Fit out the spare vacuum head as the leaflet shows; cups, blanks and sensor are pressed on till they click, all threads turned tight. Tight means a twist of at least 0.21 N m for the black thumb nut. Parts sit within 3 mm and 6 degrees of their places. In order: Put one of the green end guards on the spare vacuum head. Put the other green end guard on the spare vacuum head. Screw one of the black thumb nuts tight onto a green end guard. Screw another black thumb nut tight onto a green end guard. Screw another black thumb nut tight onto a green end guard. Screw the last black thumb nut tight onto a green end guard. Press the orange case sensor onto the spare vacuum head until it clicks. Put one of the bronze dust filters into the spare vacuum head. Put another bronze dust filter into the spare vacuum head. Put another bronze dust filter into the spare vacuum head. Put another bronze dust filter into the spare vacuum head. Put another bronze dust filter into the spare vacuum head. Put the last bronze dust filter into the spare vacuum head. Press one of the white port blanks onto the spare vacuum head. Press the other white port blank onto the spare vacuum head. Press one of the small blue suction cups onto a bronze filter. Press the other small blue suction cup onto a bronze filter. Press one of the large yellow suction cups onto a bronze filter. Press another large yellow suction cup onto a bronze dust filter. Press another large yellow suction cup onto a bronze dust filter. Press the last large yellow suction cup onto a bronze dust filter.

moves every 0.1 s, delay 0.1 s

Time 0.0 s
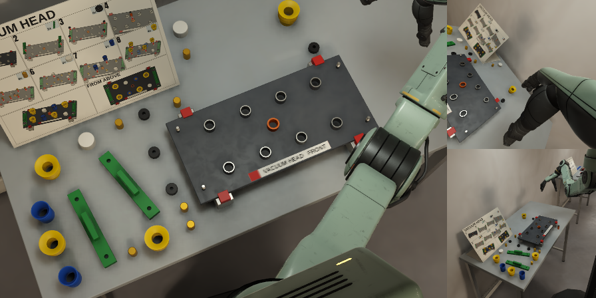C571 R583763408500600500428500569115t519487648i527625649m505626650r484626645e562736324

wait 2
Ri501500500m501500500r500488501
Ri502500500m502500500r500451492
Ri503500500m502500500r502430465
Rm502500500r503442438
Rr503474446
hold
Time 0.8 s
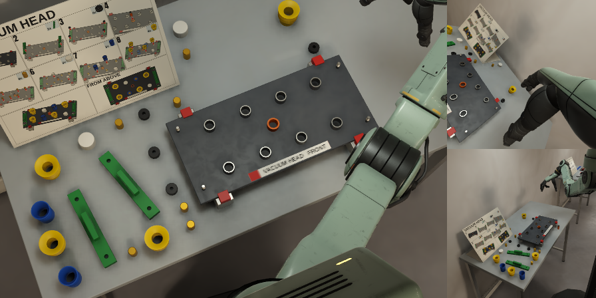C571 R583763408500600500428500569115t519487647i530625649m508626650r486549596e562736324

Rr500500492
Ri500499500
R494504497t500504501i500494501m500496500r500500499
R486510493t500507501i500491501m500493500
R475518489t500510501i500489500m500490500
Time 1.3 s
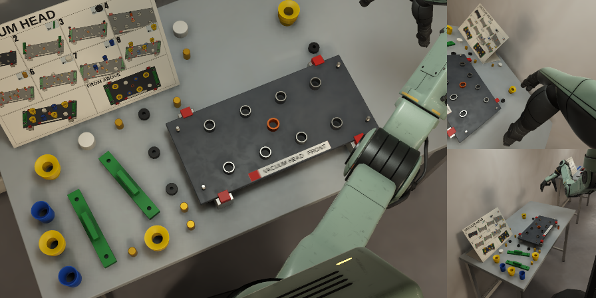C571 R581764407500600500428500569114t520489648i530621650m508623650r486548580e560739323

R467523486500501500500t500506500i500496500m500490500
R462526483t500505500i500497500m500495500
R460526482t500504500i500498500m500496500
R459526481499501501500t500505501r500500499
R458525481t500516501i500492501m500492500r500500497
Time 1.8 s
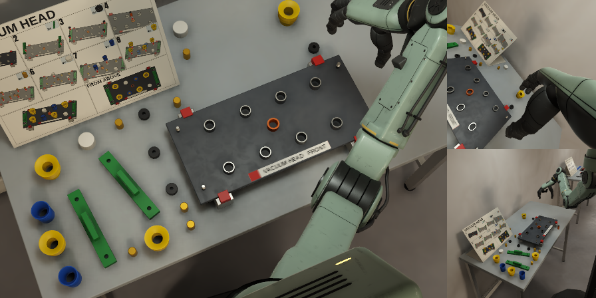C571 R561777399501600500429500570093t520500649i530611650m508612650r486548580e546759312

R458525481500501500500t500501500i501500500m500499500r501500500
R458524481t500508500i500496500m500495500r500500499
R457523481t500493499i500503499m500503500r500500502
R456522481499500501500
R456521481499501501500r500500501
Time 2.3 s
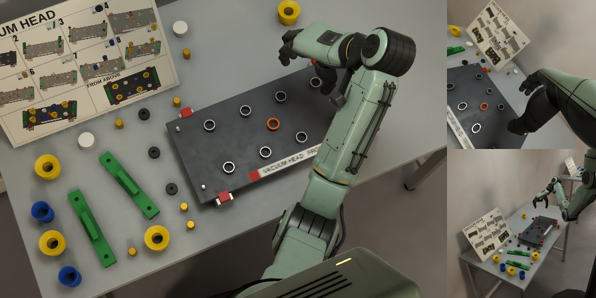C571 R538790388501600500430500571084t520506649i530608650m508609650r487548579e531773298

R457520481
R456520480
R456520480500501500500
R455518480
R455517480
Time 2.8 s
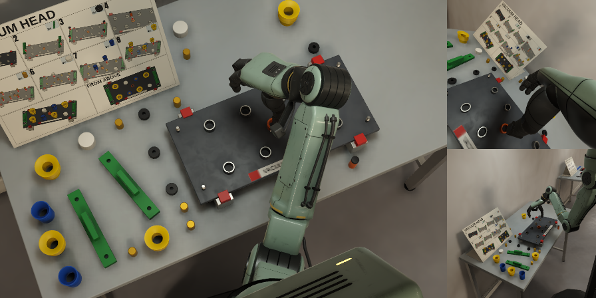C571 R513802378501600500432501573089t520502649i530610650m508611650r487548580e518782282

R455517480500501501500
R455517480
R455517479
R455517479
R455516479500501501500
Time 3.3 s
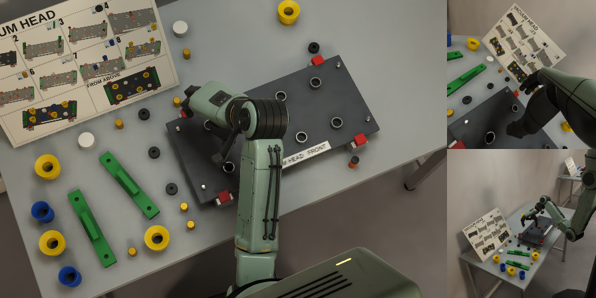C571 R488811367501600500432501574089t520502649i530610650m508611650r487548580e511785267

R455516480
R455516480
R455516480501501501500
R456518480
R457521480
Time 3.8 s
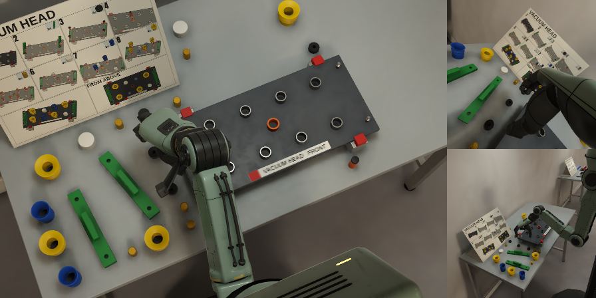C571 R463820356501600500434500575089t520502649i530610650m508611650r487548580e510786257

R462524483
R469525487500501501500
R479523491
R489519495
R496513498
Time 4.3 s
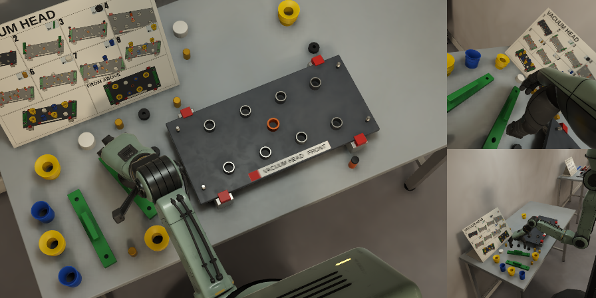C571 R446833349501600500434500576090t520502649i530610650m508611650r487548580e510786255

hold
hold
R501501501t500501500i500499500
R501505500t500504500i500495500m500496500
R501510500t500505500i500494500m500495500
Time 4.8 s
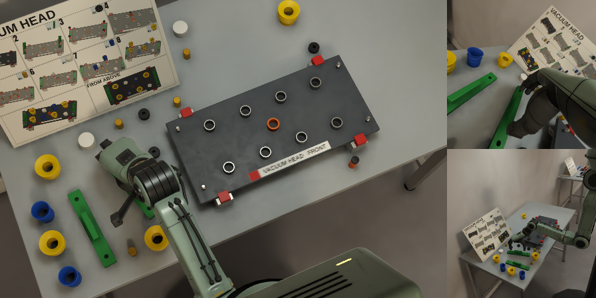C571 R445835349500600500434500576089t520502649i530610650m508611650r487548580e510786254

R501513500t500505500i500494500m500495500
R501513500t500505500i500494500m500495500
R500511500t500505500i500494500m500495500
R500507500t500504500i500494500m500495500
R500503500t500504500i500495500m500495500
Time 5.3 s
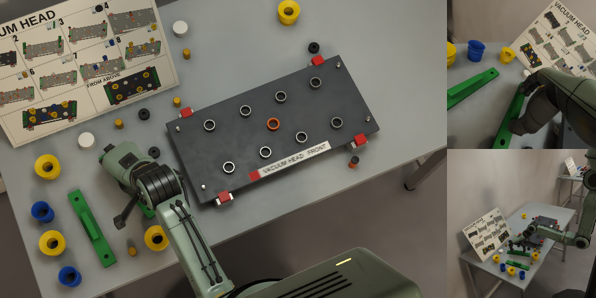C571 R446842349500600500435500576072t520510649i530599650m508602650r487548580e510786254

Rt500504500i500495500m500495500
Rt500504500i501500500m500495500
Rt500499500i500501500m500495500
Rm500495500
Rt500501500i500499500m501500500
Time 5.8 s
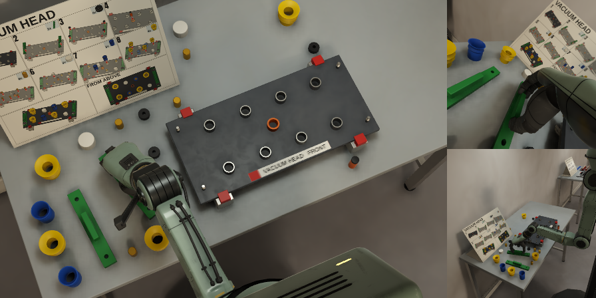C571 R446842349500600500435500576065t520512649i531597650m508595650r487548580e511786254

Rt500508500i500497500m500499499r500500499
Rt500513499i500495500m500497499r500500496
Rt500514499i499494500m500494499
Ri499493500r500500496
R500498500t501513499i499490499m500494499r500500497
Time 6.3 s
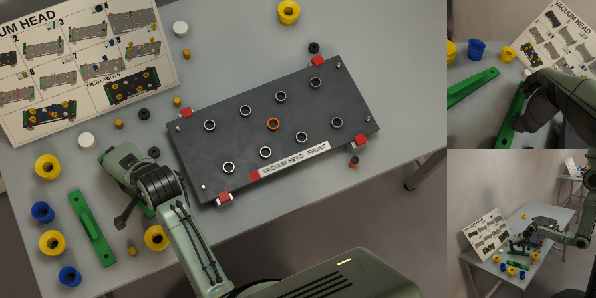C571 R446842349500600500435500576061t519515649i531597650m508593649r487549576e511786254

R501489500500501500500i499489499r500500497
R503478501500503500500t502513499r500501497
R509467503500506499500m500499500r500501497
R518462506500508499500
R529465510500509500500i498489499r500501497
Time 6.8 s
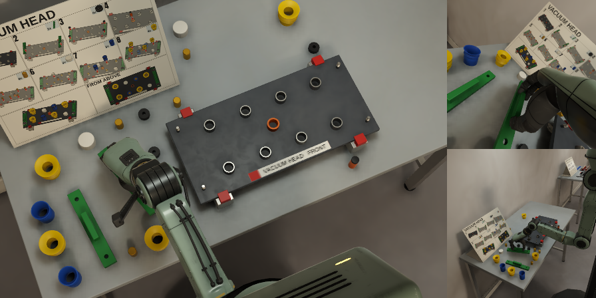C571 R449831350500600501440500580058t519516649i532597650m508589649r487549571e511786253

R538472514499509500500
R544481516499509500500
R546488517500509499500r500501498
R544494515500509499500
R538498513500508499500
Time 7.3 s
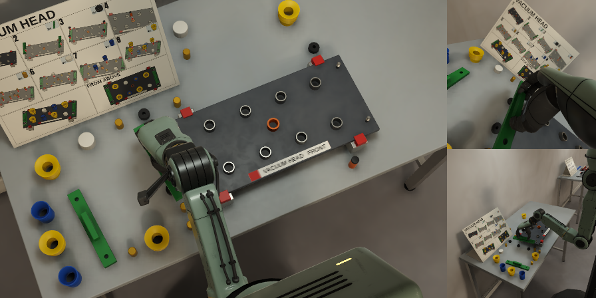C571 R471819357499600500454500589058t519516649i531597650m507589649r486551568e511786253

R528505509500506499500
R517508506500503499500
R507506503
hold
hold
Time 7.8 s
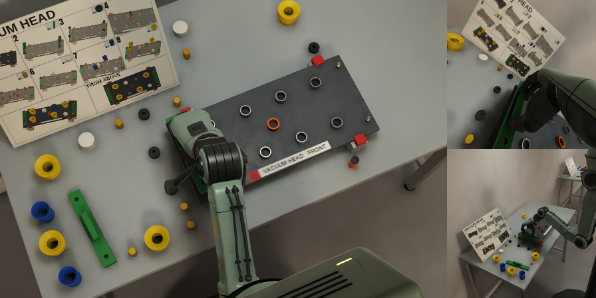C571 R482822361500600500461500592058t519516649i531597650m507589649r486551567e511786253

hold
hold
R501501499500502500500
R502502498500504500500
R501503498500503500500t503513499i498488499
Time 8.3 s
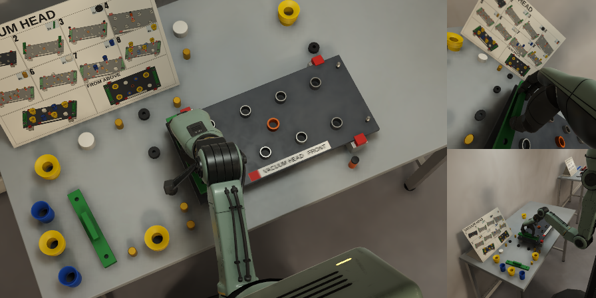C571 R482822361500600500463500593058t519516649i531597650m507589649r486551567e511786252

R500504499
R500505499
R500506500
R500506500
R500505500
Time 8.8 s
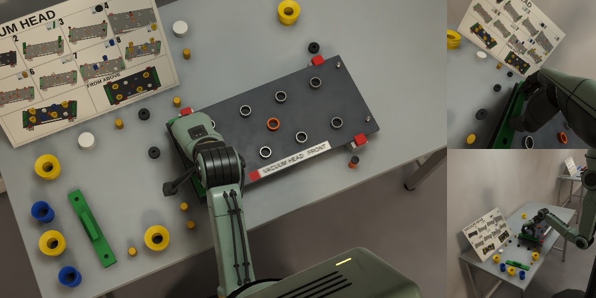C571 R482825360500600500464500593058t520516649i531597650m507589649r486551567e512786251

R500505500
R500505500
R500505500
R500505500
R500505500
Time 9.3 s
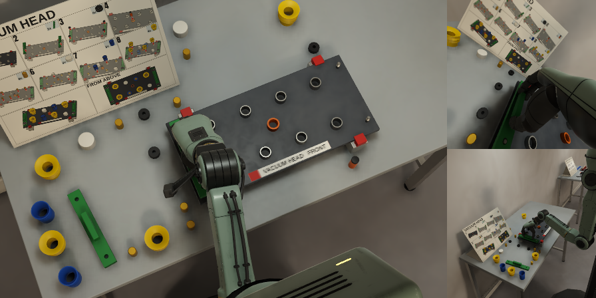C571 R482828360500600500464500593058t520516649i531597650m507589649r486551567e512786250

R500504500
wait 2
Rt501509499i499492499m501500500
R500501500t500502500i500498500m501500500
Rt500499500i500501500m500501500
hold
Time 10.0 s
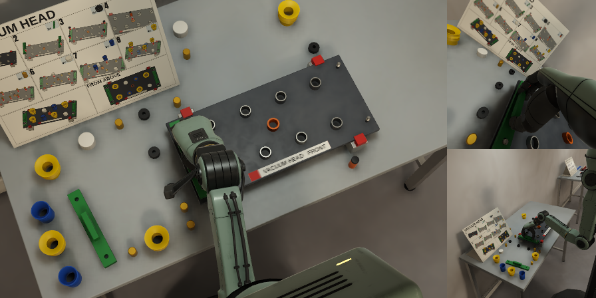C571 R482829360500600500464500593061t520514649i531599650m507590649r486551567e512786250

Rt500499500i500501500m500502500
Rt500499500m500502500
R500500500t500496500i500503500m500505500
R499497500t500492500i499508500m500513501r500498505
R499487499t500490500i499512500m500520501r500497507
R496478497t500490500i500511500m501516500r500498509
R482481488500499500500t500494500i500505500m501508500r500499507
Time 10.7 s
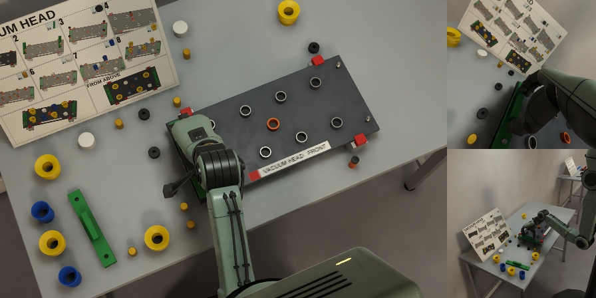C571 R481824360500600500464500593087t520504649i531611650m508609650r487548574e512786251

R467488478500497500500t500498500r500500505
R458495472500496500500i500498500
R456499470499496500500
R456500470499497500500r500500501
R455501470500497500500
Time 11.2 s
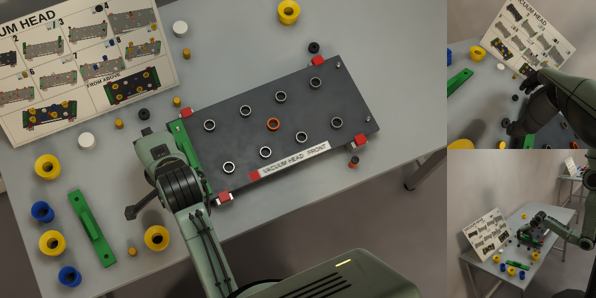C571 R459821345501600500459500591090t519502649i531611650m508611650r487548579e514786246

R455502470500496501500
R456504470499496501500
R456508470499496501500
R458513471499496501500
R464519476499497501500
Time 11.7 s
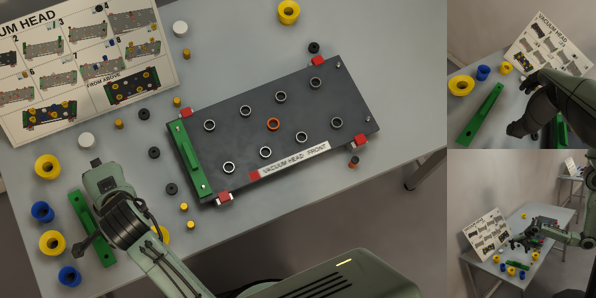C571 R435824329501600500453500588090t519502649i531611650m508611650r487548580e515786249

R471523481499497501500
R483522489
R493519495500498501500
R499511499500499501500
hold
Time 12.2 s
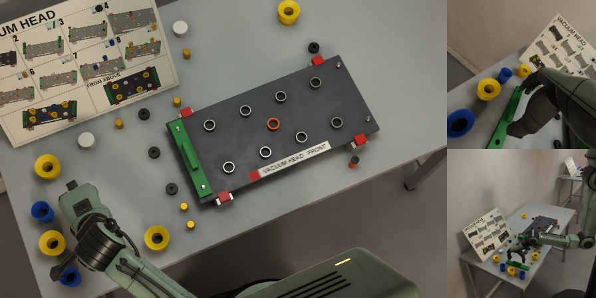C571 R426835324501600500450500586090t519502649i531611650m508611650r487548580e514786250

hold
hold
R499506501t500501500i500499500m500498500
R499511501t500504500i500496500m500495500
R500513500i500496500
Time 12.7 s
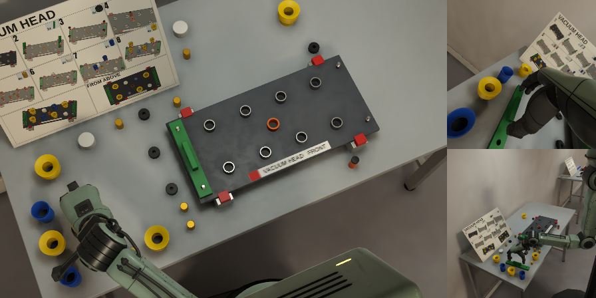C571 R426837324500600500450500586087t520503649i531610650m508609650r487548580e515786250

R501513500t500504500i500496500m500495500
R500511500t500504500i500496500m500495500
R500507500t500504500i500496500m500495500
R500503500t500504500i500496500m500495500
Rt500504500i500496500m500495500
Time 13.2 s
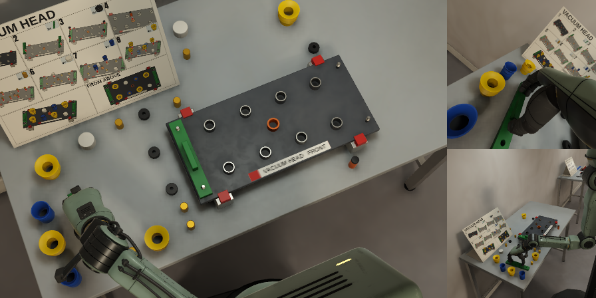C571 R426842324500600500450500586074t520509649i531603650m508601650r487548580e515786250

Rt500504500i500495500m500495500
Rt500504500i500495500m500495500
Rt500504500i500495500m500495500
Rt500499500i500495500m500495500
Rt499500500i500499500m500499500
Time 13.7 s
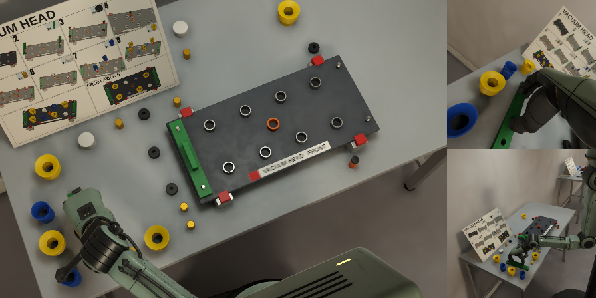C571 R426842324500600500450500586064t520512649i531596650m508595650r487548580e515786249

Rt500506500i500499500m500498499r500500499
Rt500512500i500498500m500497499r500500496
Rt501515499i499495500m500495499
R500498500t501513499i499494499r500500496
R500490500500496500500t501513499i499491499m500493499r500500497
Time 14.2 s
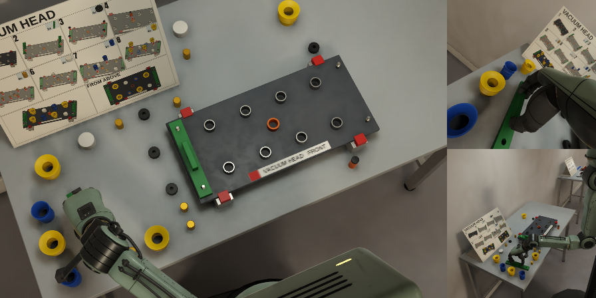C571 R426842324500600500450500586061t520515649i531597650m508593650r487548576e515786249

R499479500500492500500r500500497
R498468500500488500500i499490499r500501497
R497462499500485500500t501513499m500498500r500501497
R495460498500484500500
R493461497499483500500r500501497
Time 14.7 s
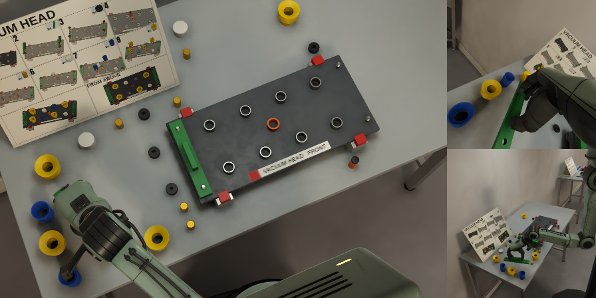C571 R425825323500600501431499572058t519516649i532597650m508589650r487549571e513786250

R489462496499483500500
R485463495500483500500
R479466493500483499500t502513498i498490499r500501498
R474472491499483499500
R470481489499483500500
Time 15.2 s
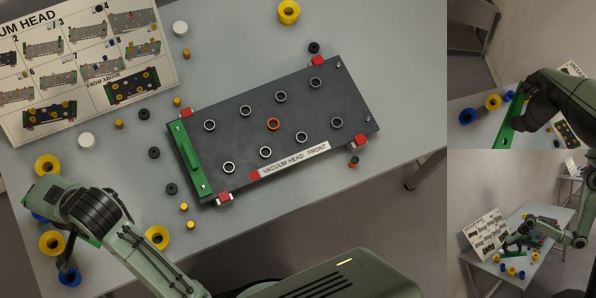C571 R415806320500600501412500547058t519516648i531597650m508589650r486551567e503786259

R469490489499485500500
R477499491499489500500
R488506495499493501500
R495506498500496501500
hold
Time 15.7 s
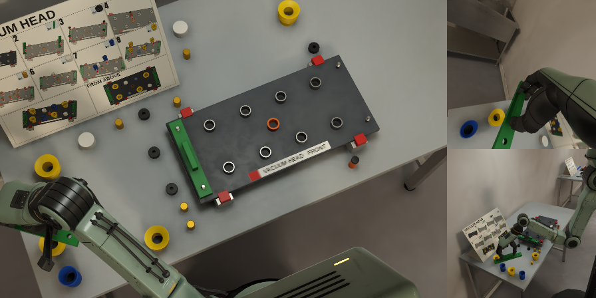C571 R405806316500600500404500529058t519516648i531597650m508589650r486551567e496785264

hold
Rt503512499i498489499r500501500
B500500497
B499500492
B498500485
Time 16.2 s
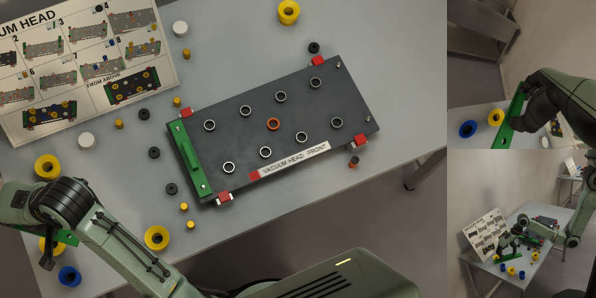C571 R406806318500600500405500530058t520516648i531597650m508589650r486552567e497785264

B498500479
B497500474
B496500469
B496500464
R501499500 B496500458
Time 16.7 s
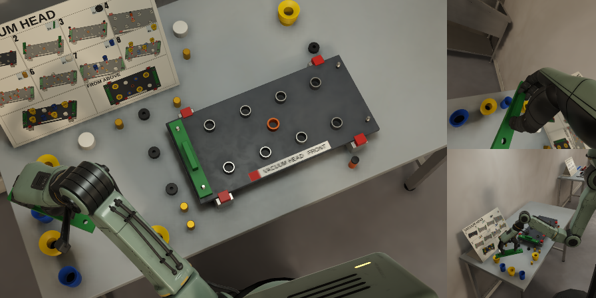C571 R416806328500600500408500540058t520516648i531597650m508589650r486552567e501785266

B495500454
R501500501 B494500450
Rt500512499 B494500446
B493500442
B493500439
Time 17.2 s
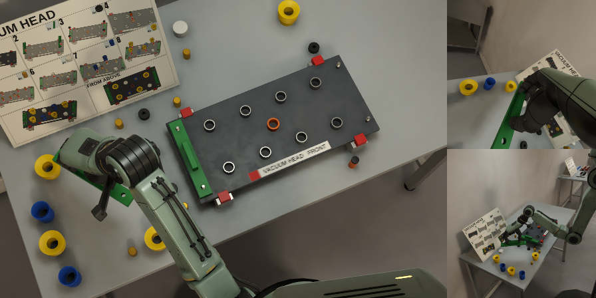C571 R439806346500600500418500557058t519516648i531597650m508589650r486552567e509785268

B493500436
B493500434
B492500433
R500499500500501500500 B492500432
B492501431
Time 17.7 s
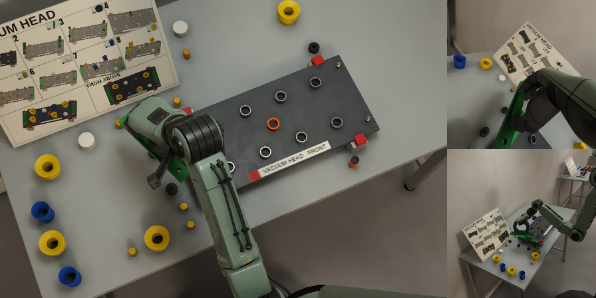C571 R471806362500600500435500576058t519516648i531597650m508589650r486552567e520785268

B492501431
B492501432
B492501433
B493501434
B493500436
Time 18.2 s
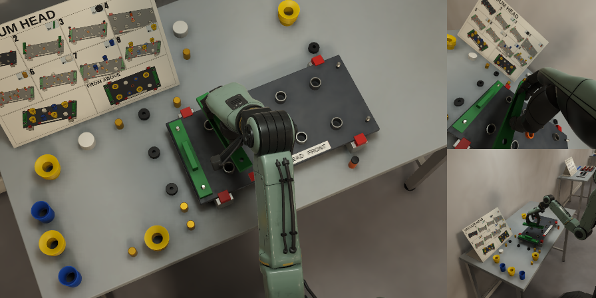C571 R508805368500600500458500591058t519516648i531597650m508589650r486552567e530785265

B493500439
B493500441
B494500444
B494500448
B494500453
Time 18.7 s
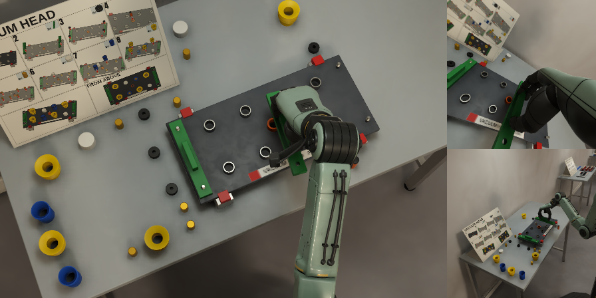C571 R539805366500600500479500598058t519516648i531597650m508589650r486552567e538785261

B495500457
B496500462
R499500500 B496500467
Rt503512499i498489499m501499500 B497500472
B498500478
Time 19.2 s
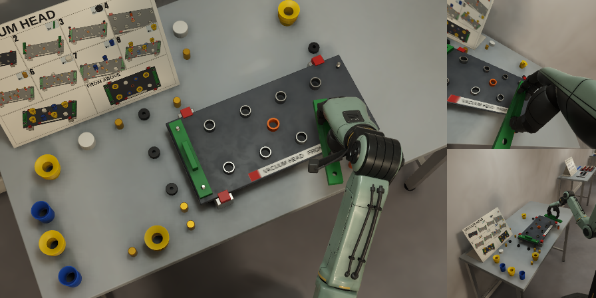C571 R558806361500600500492500600058t519516648i531597650m508589650r486552567e543785257

R500500500500499500500 B498500484
R499500500 B498500490
B499500495
B506500499
B518500500
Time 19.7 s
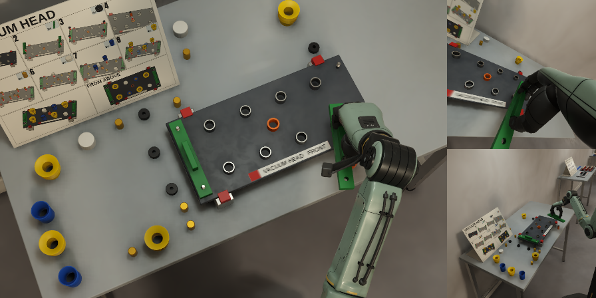C571 R563805360500600500495500600058t520516648i531597650m508589650r486552567e544785257

B531500501
Rt500513499 B541500501
B548500501
B550500501
B548500501
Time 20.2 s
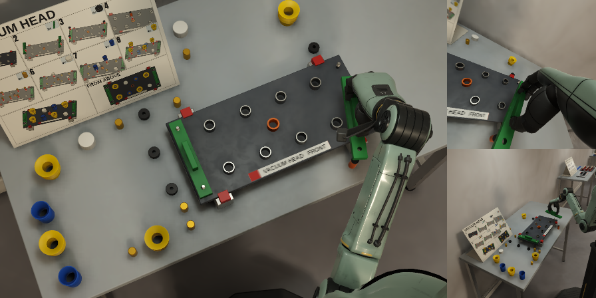C571 R573806381500600500495500600058t519516648i531597650m508589650r486552567e554785277

B541500501
B531500500
B518500500
hold
hold
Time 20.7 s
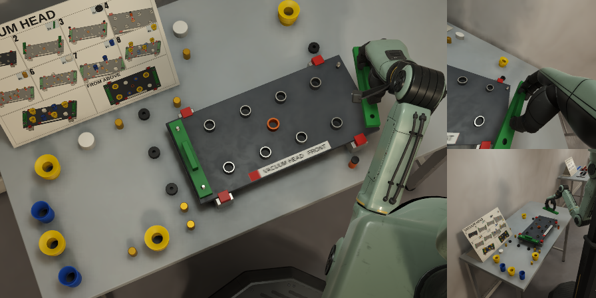C571 R578806395500600499495501600058t519516648i531597650m508589650r486552567e559785290

hold
hold
hold
hold
hold
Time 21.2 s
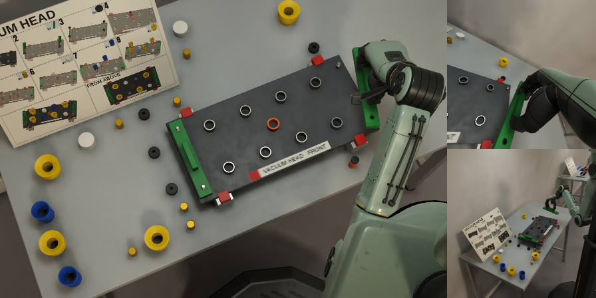C571 R578806394500600500495500600058t519516648i531597650m508589650r486552567e559785290

Rt503512499
hold
hold
R498504506500495500500
R496509511500490500500
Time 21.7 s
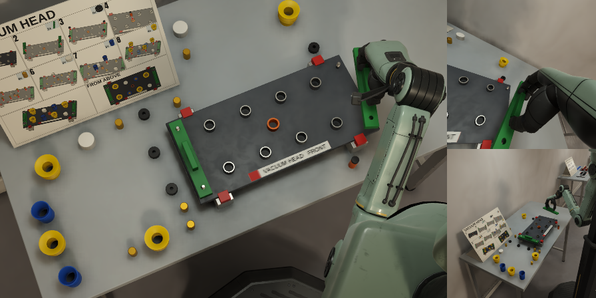C571 R578806395500600500492500600059t520516649i531597650m508589650r486552567e560784291

R496515513500488500500
R497520512500486500500
R497524510500485500500
R497523509501486501500
R498520506501489501500
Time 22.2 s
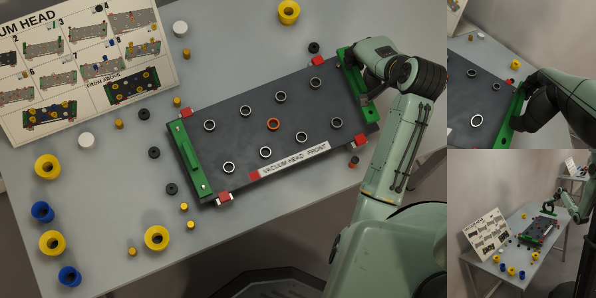C571 R576818401500600500466500594059t520516649i531597650m508589650r486552567e562783297

R499515504500493500500
R499507502t500513499m501500500
R500501500501499500500
hold
hold
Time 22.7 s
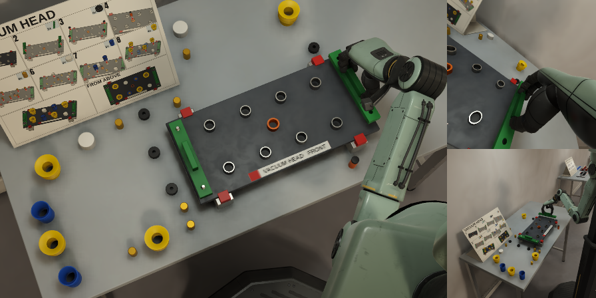C571 R576822402500600500460500592058t519516648i531597650m508590650r486552567e563783298

hold
R500500499500501500500
R501501498
R502503498500501500500
R501504498
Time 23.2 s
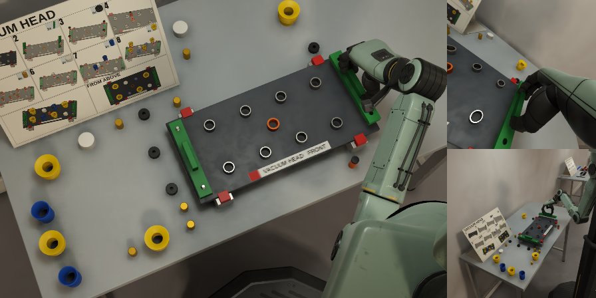C571 R576822401500600500461500592058t519516649i531597650m508590650r486552567e563783297

R500505499t503512499
R500505500
R500506500
R500506500
R500505500
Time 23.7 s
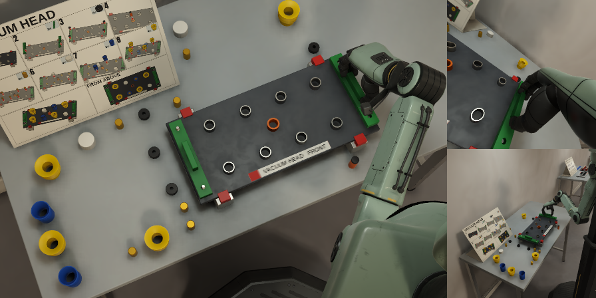C571 R576826401500600500461500592059t520516649i531597650m508590650r486552567e562783296

R500505500
R500505499
R500505499
R500505500
R500503500
